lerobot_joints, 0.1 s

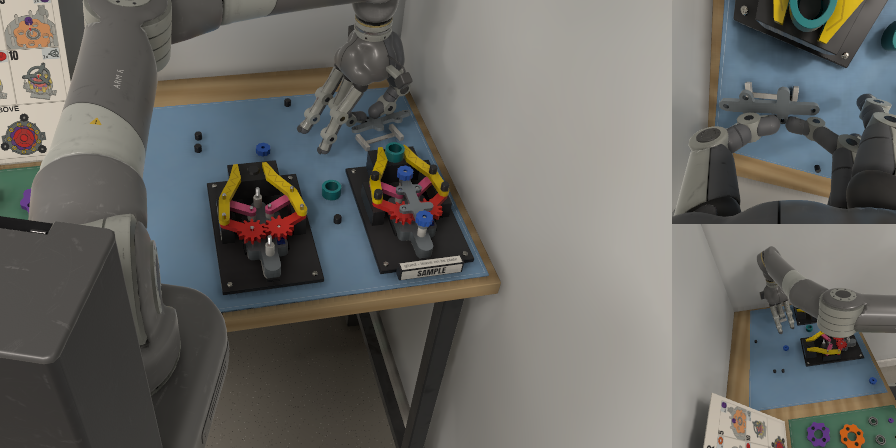R joints -19 85 -83 71 52 100 149, 719 -206 848, 3 -2 -100, -61 79 -3, 6, tips 0 -17 158, 30 102 173, 0 12 160, -30 108 170. Torso joints 734. Base. Camera -352 -259 1658, 70 6 -71, 14 -99 5
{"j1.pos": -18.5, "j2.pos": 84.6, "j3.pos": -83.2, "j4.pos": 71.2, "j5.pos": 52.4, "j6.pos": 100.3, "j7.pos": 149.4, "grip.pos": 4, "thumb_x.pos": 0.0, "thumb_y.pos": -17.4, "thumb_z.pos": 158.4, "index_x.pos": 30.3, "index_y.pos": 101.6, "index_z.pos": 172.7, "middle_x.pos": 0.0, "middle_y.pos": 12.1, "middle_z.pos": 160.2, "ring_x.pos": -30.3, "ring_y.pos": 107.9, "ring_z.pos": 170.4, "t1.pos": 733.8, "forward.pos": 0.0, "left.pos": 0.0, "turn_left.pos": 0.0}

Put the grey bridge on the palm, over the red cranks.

{"j1.pos": -22.6, "j2.pos": 79.2, "j3.pos": -82.0, "j4.pos": 80.0, "j5.pos": 49.3, "j6.pos": 99.7, "j7.pos": 138.4, "grip.pos": 0, "thumb_x.pos": 0.0, "thumb_y.pos": -9.0, "thumb_z.pos": 153.7, "index_x.pos": 30.3, "index_y.pos": 96.6, "index_z.pos": 175.1, "middle_x.pos": 0.0, "middle_y.pos": -0.4, "middle_z.pos": 153.5, "ring_x.pos": -30.3, "ring_y.pos": 109.0, "ring_z.pos": 169.2, "t1.pos": 734.0, "forward.pos": 0.1, "left.pos": 0.0, "turn_left.pos": 0.0}
